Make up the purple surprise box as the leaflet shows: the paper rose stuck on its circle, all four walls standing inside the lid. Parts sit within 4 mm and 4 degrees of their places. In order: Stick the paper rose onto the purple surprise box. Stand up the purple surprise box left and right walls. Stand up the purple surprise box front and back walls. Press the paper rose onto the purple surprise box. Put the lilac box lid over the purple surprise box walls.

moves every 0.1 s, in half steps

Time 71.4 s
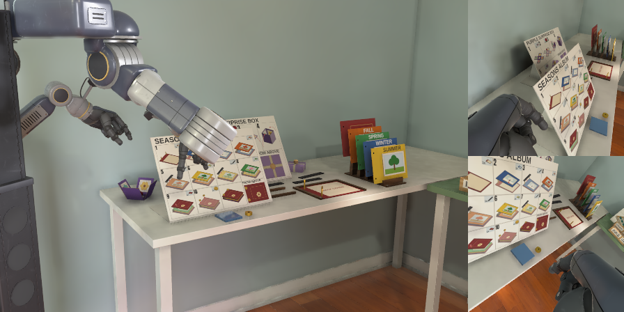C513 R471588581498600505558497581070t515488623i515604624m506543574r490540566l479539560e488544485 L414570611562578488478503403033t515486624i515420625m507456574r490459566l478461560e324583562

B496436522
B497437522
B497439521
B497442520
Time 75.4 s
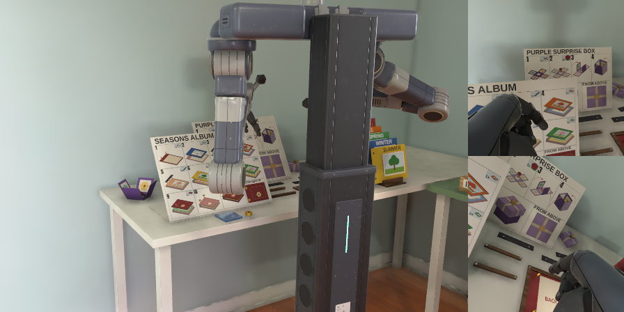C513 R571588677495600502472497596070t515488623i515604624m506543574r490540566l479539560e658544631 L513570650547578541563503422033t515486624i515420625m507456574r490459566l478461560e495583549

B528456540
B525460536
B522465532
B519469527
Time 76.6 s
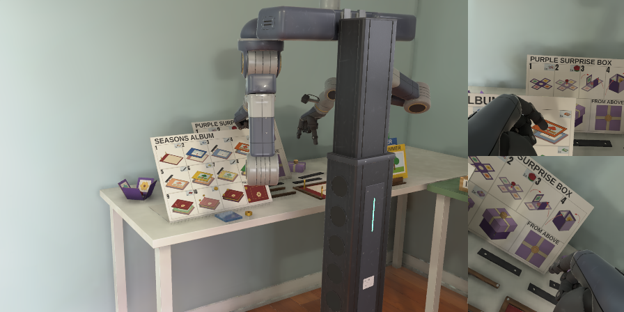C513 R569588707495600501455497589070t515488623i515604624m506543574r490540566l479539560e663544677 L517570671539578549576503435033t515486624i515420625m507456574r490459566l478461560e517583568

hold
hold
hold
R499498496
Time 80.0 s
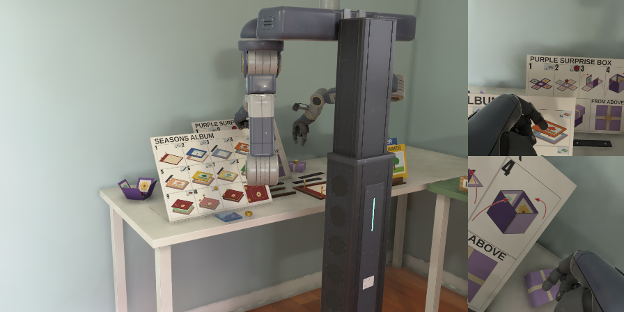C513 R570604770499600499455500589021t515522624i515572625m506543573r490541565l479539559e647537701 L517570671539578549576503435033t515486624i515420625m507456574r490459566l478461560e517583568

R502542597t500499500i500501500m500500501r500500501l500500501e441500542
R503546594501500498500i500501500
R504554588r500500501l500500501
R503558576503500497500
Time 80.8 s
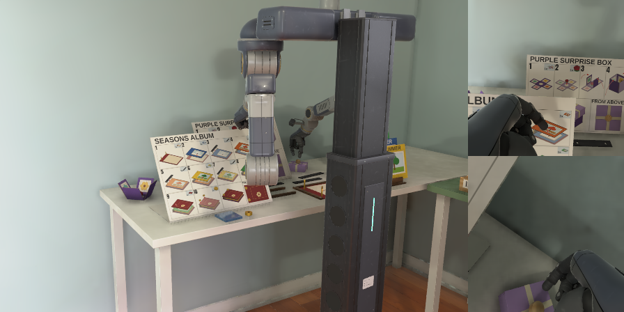C513 R571623797501600500455500589021t515522624i515572625m506543574r490540566l479539560e621544711 L517570671539578549576503435033t515486624i515420625m507456574r490459566l478461560e517583568

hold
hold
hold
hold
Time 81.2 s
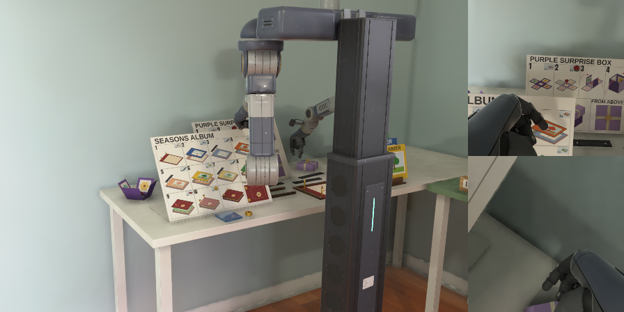C513 R572623797501600500455500589021t515522624i515572625m506543574r490540566l479539560e621544711 L517570671539578549576503435033t515486624i515420625m507456574r490459566l478461560e517583568

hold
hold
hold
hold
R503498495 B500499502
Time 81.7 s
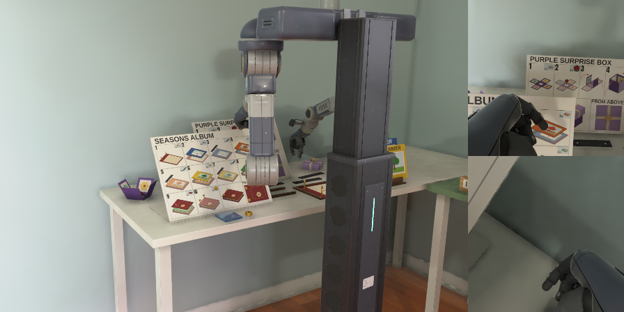C513 R571623797501600500455500589021t515522624i515572625m506543574r490540566l479539560e621544711 L517570671539578549576503435033t515486624i515420625m507456574r490459566l478461560e517583568

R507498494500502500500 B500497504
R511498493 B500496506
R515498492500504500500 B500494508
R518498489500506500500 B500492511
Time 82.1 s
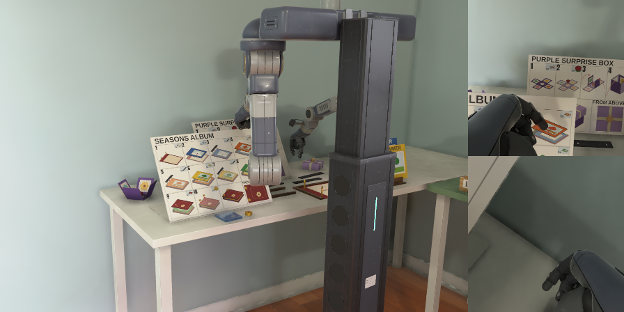C513 R571623797501600500455500589021t515522624i515572625m506543574r490540566l479539560e623544712 L517570671538578550577503436033t515486624i515420625m507456574r490459566l478461560e519583568

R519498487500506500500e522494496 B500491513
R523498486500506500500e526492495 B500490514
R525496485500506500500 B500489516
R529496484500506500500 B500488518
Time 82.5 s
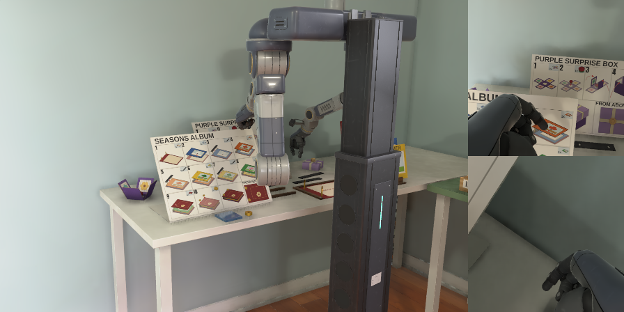C513 R571623797501600500455500589021t515522624i515572625m506543574r490540566l479539560e628543716 L518570671536578551580503440033t515486624i515420625m507456574r490459566l478461560e524583569

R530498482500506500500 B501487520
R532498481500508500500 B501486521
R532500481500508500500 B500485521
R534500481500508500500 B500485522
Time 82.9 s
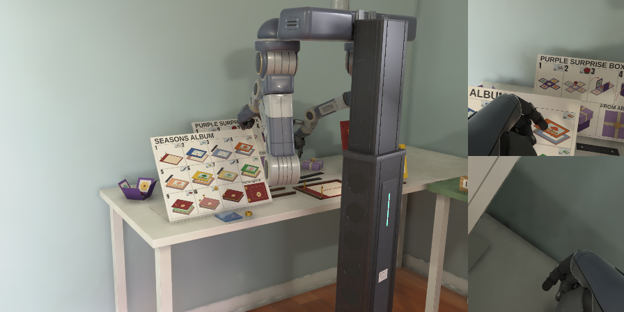C513 R571623797501600500455500589021t515522624i515572625m506543574r490540566l479539560e633543720 L518570671533578554584503445033t515486624i515420625m507456574r490459566l478461560e531583569

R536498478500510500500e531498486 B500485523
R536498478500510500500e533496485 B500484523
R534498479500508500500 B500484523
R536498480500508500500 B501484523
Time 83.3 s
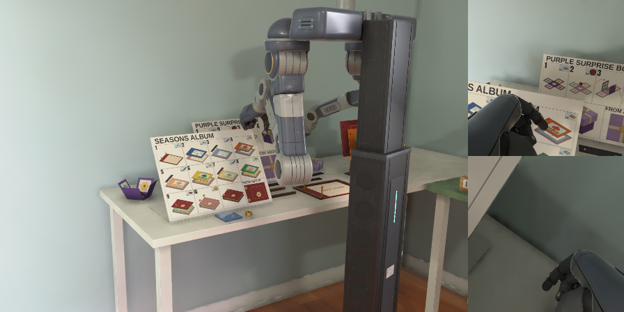C513 R571623797500600501454500589021t515522624i515572625m506543574r490540566l479539560e638543725 L519570671529578556587503452033t515486624i515420625m507456574r490459566l478461560e539583571

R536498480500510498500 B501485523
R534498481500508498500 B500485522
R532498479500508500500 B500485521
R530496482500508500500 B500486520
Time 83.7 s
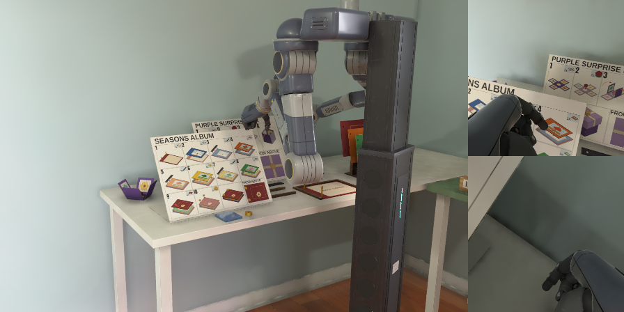C513 R571623797501600501455500589021t515522624i515572625m506543574r490540566l479539560e642545728 L520570671525578558591503458033t515486624i515420625m507456574r490459566l478461560e547583573

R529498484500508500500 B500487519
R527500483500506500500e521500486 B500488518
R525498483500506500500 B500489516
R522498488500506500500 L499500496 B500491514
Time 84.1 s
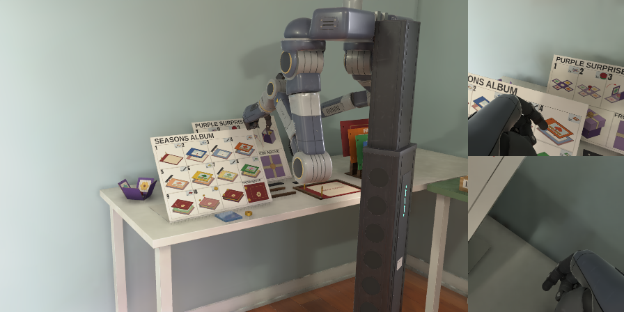C513 R570623797501600501454500589021t515522624i515572625m506543574r490540566l479539560e644546732 L520570672522578559592503462033t515486624i515420625m507456574r490459566l478461560e553583574

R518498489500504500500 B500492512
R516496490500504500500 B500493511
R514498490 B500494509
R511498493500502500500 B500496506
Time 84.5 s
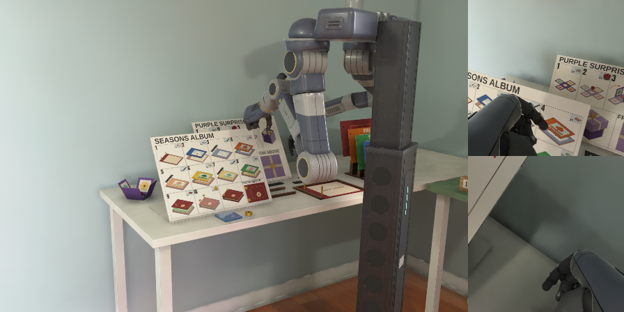C513 R570623797501600501454500589021t515522624i515572625m506543574r490540566l479539560e645547733 L520570672520578560594503465033t515486624i515420625m507456574r490459566l478461560e557583575

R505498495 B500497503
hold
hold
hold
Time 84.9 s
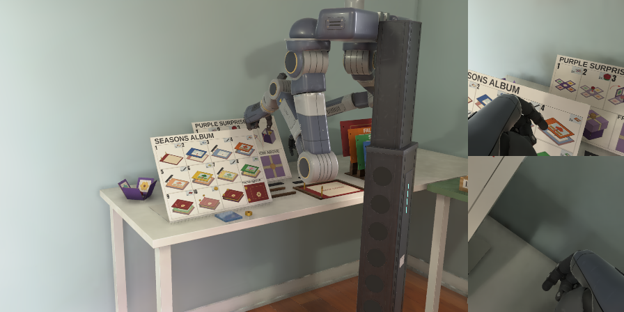C513 R570623797501600501454500589021t515522624i515572625m506543574r490540566l479539560e646547734 L521570672520578560594503466033t515486624i515420625m507456574r490459566l478461560e557583576

R509498502496512501500
R520498507492524500500
R525496508492528500500
R523496509492528500500
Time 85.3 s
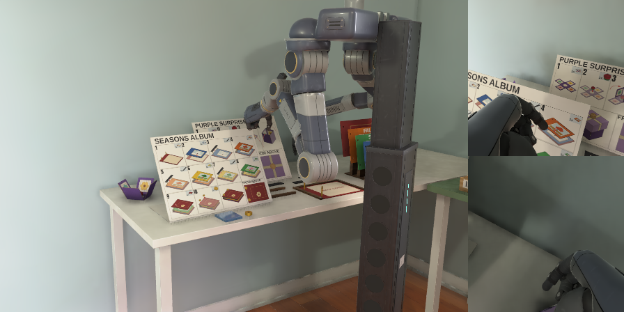C513 R574623799500600495470505595021t515522624i515572625m506543574r490540566l479539560e645548733 L521570672520578560594503466033t515486624i515420625m507456574r490459566l478461560e557583576

R523496511491530498500
R523496509493532498500
R525496508495534495500e490496509
R525496508495534495500
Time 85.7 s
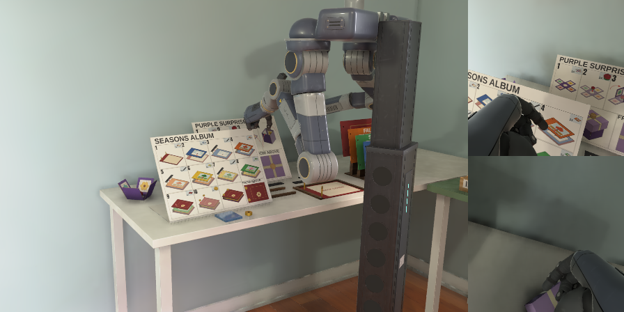C513 R579623801500599489494511599021t515522624i515572625m506543574r490540566l479539560e643549734 L521570672520578560594503466033t515486624i515420625m507456574r490459566l478461560e557583576

R521494509495534495500
R520496505495534495500
R518496506497536495500
R518496506499536494500
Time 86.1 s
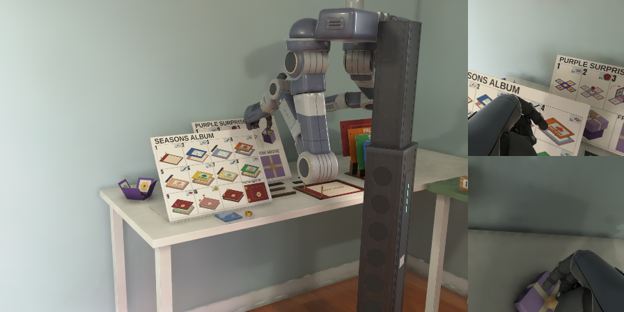C513 R584622803500599486522514597021t515522624i515572625m506543574r490540566l479539560e639549736 L521570672520578560594503466033t515486624i515420625m507456574r490459566l478461560e557583576

R516496504500536494500
R513496503501538496500e474498513
R513496501501538496500e473494515
R513496503500538494500
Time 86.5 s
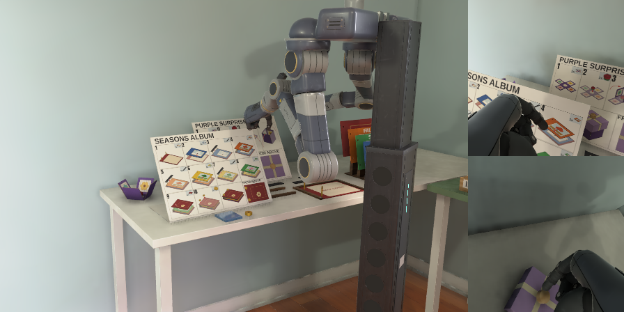C513 R587622804500599486549512586021t515522624i515572625m506543574r490540566l479539560e634549738 L521570672520578560594503466033t515486624i515420625m507456574r490459566l478461560e557583576

R513498503502538493500
R511498501505538495500
R510500499505536497500
R512500499505536497500
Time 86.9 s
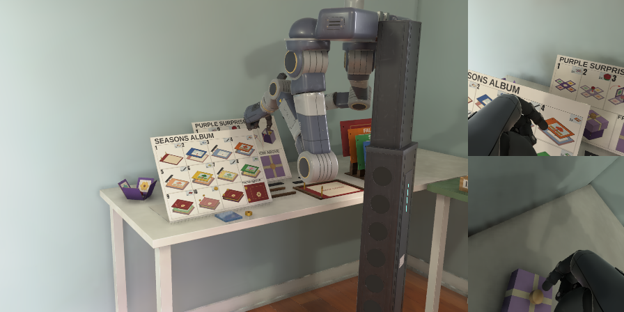C513 R589622805499599489572508569021t515522624i515572625m506543574r490540566l479539560e628550740 L520570672520578560594503466033t515486624i515420625m507456574r490459566l478461560e557583575

R512500499507536494500
R510502499507536496500
R510502499508534498500e472496511
R510502499508534498500
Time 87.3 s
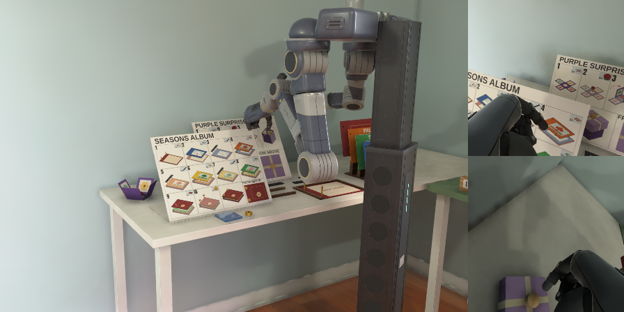C513 R592623806500600495588503547021t515522624i515572625m506543574r490540566l479539560e622550742 L520570672520578560594503466033t515486624i515420625m507456574r490459566l478461560e557583576

R510500499508532498500
R508502498508530498500
R506500499506518499500
hold
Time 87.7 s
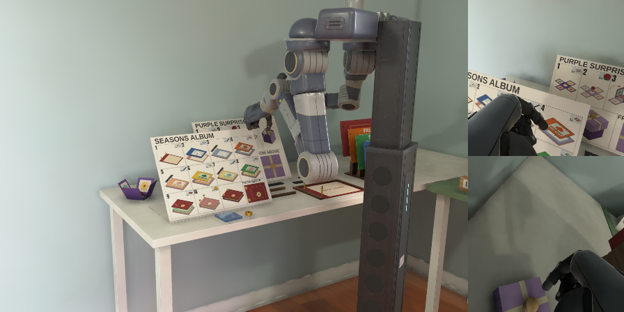C513 R593624806500600499595500531021t515522624i515572625m506543574r490540566l479539560e618550742 L520570672520578560594503466033t515486624i515420625m507456574r490459566l478461560e557583576

hold
hold
R500510498
R500522498
R499524496
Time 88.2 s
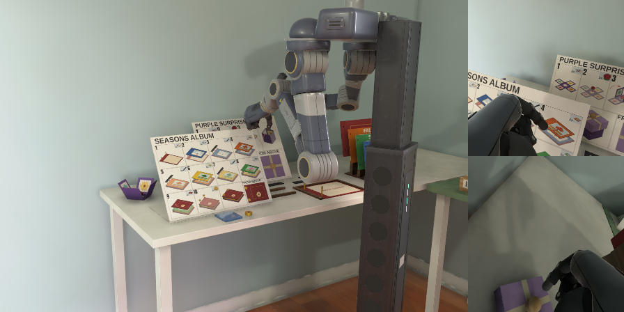C513 R593625806500600499595500531021t515522624i515572625m506543574r490540566l479539560e616551742 L521570672520578560594503466033t515486624i515420625m507456574r490459566l478461560e557583576

R499520496
R500516498500500500500
R501512498
hold
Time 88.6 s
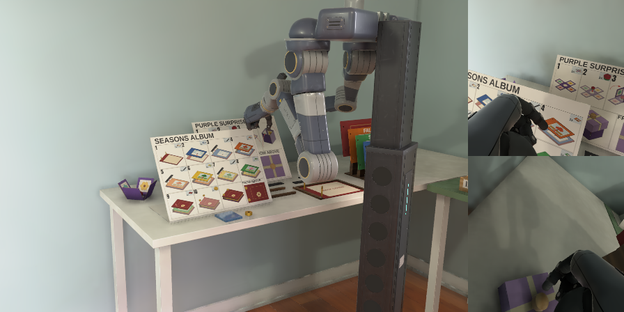C513 R593630806500600499595500531021t515522624i515572625m506543574r490540566l479539560e614552741 L520570672520578560594503466033t515486624i515420625m507456574r490459566l478461560e557583576

hold
Rt500504500i500496500
Rt500505500
Ri500495500
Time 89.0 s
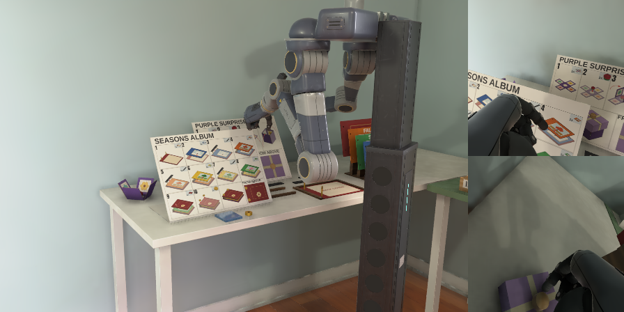C513 R593631806500600499595500531016t515525624i516569625m506543574r490540566l479539560e614552741 L521570672520578560594503466033t515486624i515420625m507456574r490459566l478461560e557583576

Rt500504500i500495500
Rt500503500i500495500
Rt500503500i500495500
Rt500503500i500495500
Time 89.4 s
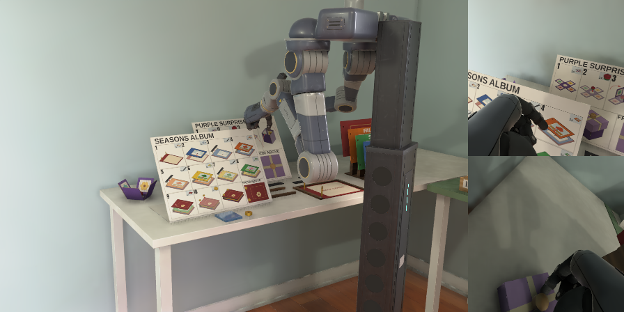C513 R593630806500600499595500531010t515528624i516564626m506543574r490540566l479539560e614552741 L521570672520578560594503466033t515486624i515420625m507456574r490459566l478461560e557583576

Rt500504500i500499500
Rt500505499i501493498m500500499r500500499l500500499
Rt501512496i502487495m500500497r500500497l500500497
R500496498t501517494i503481493l501500497
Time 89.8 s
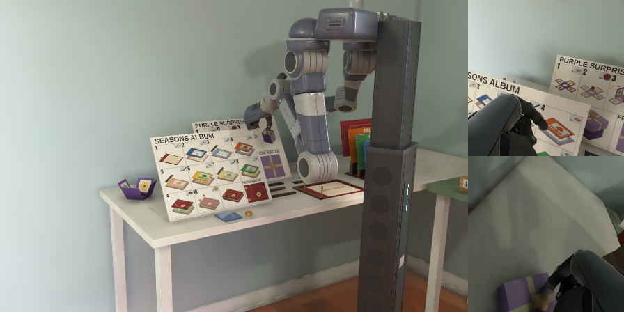C513 R593630806500600499595500531008t515529624i516561625m506543572r490540564l478539558e614552741 L521570672520578560594503466033t515486624i515420625m507456574r490459566l478461560e557583576

R500484498m500500497r500500497
R501470498500498500500t501518495m500500497r500500497l501501498
R501462496507486504500m500500497l501500498
R500460494516474506500t502518495m500500497r500500497l500500498e575502487
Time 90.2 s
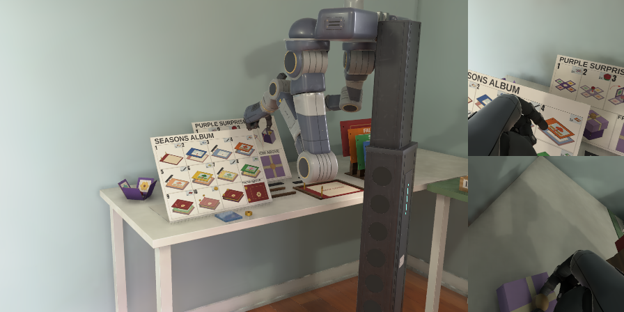C513 R593624806498600503592500538007t515530624i516561625m506544569r491540561l479540555e619552741 L520570672520578560594503466033t515486624i515420625m507456574r490459566l478461560e557583576

R501458489518468508500m500500497r500500497l500500498e578500482
R499454490516466506500
R498452490516466504500m500500497r499501497l500501498
R498450492515466502500
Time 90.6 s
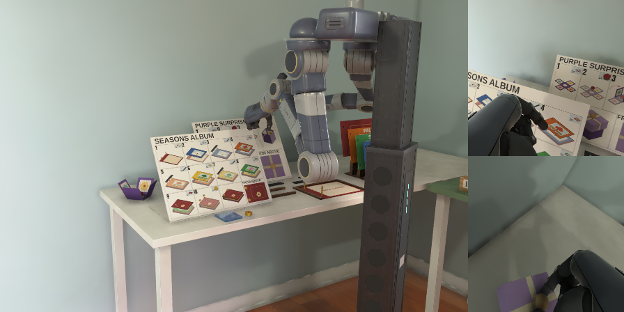C513 R592614805492599514580497560007t515530624i516561625m506544565r490541558l479540552e636551736 L521570672520578560594503466033t515486624i515420625m507456574r490459566l478461560e557583575

R498446492513466501500
R498444492511466501500m500501498r500501499l500501499e552478487
R500442492508468500500e549472490
R498440492506468499500e541470492
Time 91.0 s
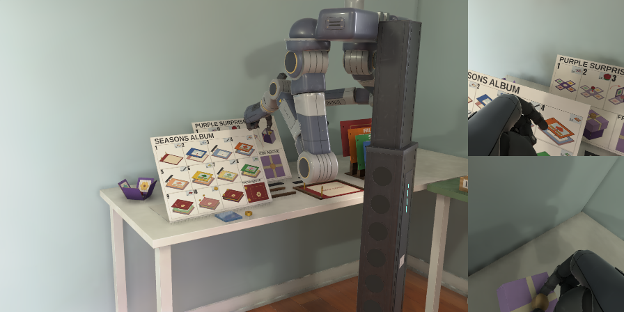C513 R592602804488597519562492578007t515530624i516561625m506545563r490542556l478542551e647547733 L521570672520578560594503466033t515486624i515420625m507456574r490459566l478461560e557583576

R496436493503470497500r500502499e536466495
R494434493501470496500e531464498
R492432494499472496500e526458504
R490428494497474497500
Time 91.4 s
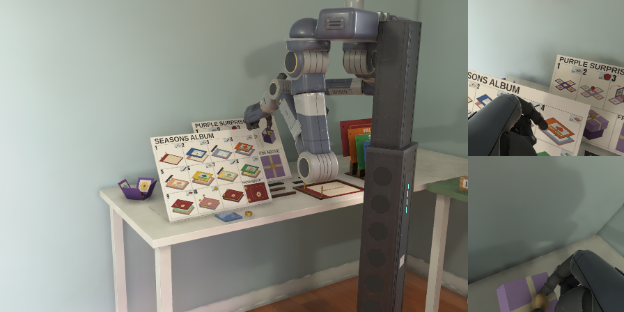C513 R590587803487598517543490590007t515530624i516561625m506545563r490543556l478542551e654539732 L521570672520578560594503466033t515486624i515420625m507456574r490459566l478461560e557583576

R488422495493474496500
R486416495491476496500
R482412494490478494500e501442520
R478408493488478495500e494436524
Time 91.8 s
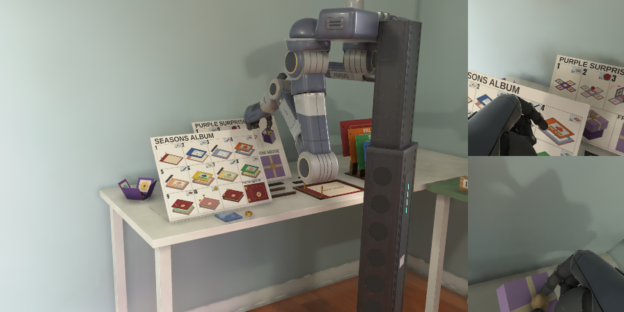C513 R586569802489599508525495597007t515530624i516561625m506545563r490543556l478542551e656528736 L521570672520578560594503466033t515486624i515420625m507456574r490459566l478461560e557583576

R476406494486480495500t503518494e489440523
R478404495486482495500e483444523
R476406496487484497500e473440525
R478416495485486498500
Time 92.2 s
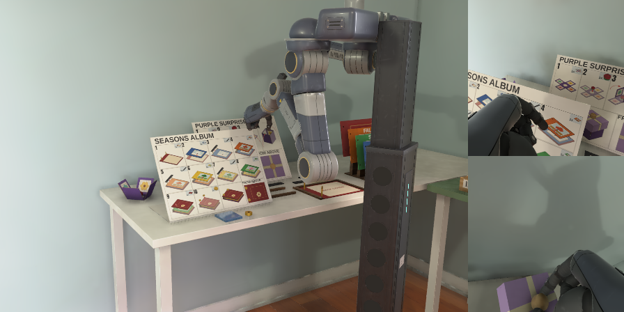C513 R581549801491600496512505599007t516530624i516561625m506545563r490543556l478542551e653514741 L521570672520578560594503466033t515486624i515420625m507456574r490459566l478461560e557583576

R486450495491490498500
R495482495
hold
hold
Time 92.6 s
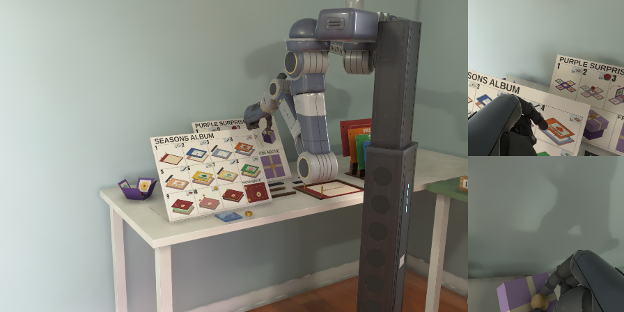C513 R580545801492599493509508599007t516530624i516561625m506545563r490543556l478542551e650511743 L521570672520578560594503466033t515486624i515420625m507456574r490459566l478461560e557583576

hold
B500503500
B500508499
B501514497
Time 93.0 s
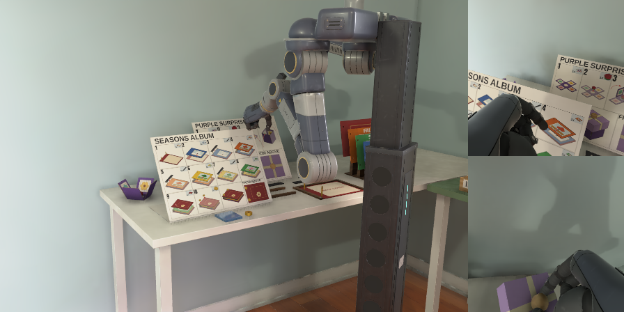C513 R579545799492599493509508599007t516530624i516561625m506545563r490543556l478542551e649511741 L520570671520578559594503465033t515486624i515420625m507456574r490459566l478461560e556583575

R498496492500500500500 B502519496
B502525496
B502531495
B502536494
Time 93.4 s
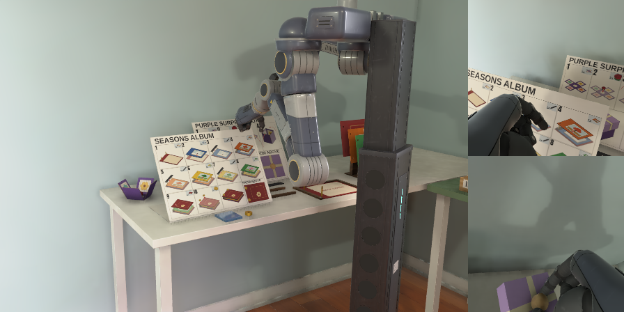C513 R574545790492599493511508599007t516530624i516561625m506545563r490543556l478542551e644511732 L512570662521578559593503464033t515486624i515420625m507456574r490459566l478461560e549583567

R501496496 B503540493
B503545493
B503549492
B504553491
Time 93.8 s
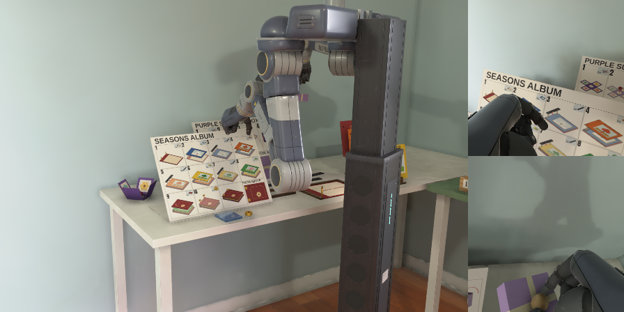C513 R565545775492599493513508599007t516530624i516561625m506545563r490543556l478542551e634511716 L500570648522578559592503462033t515486624i515420625m507456574r490459566l478461560e535583553

B504557490
B504561489
B505563489
B505566489
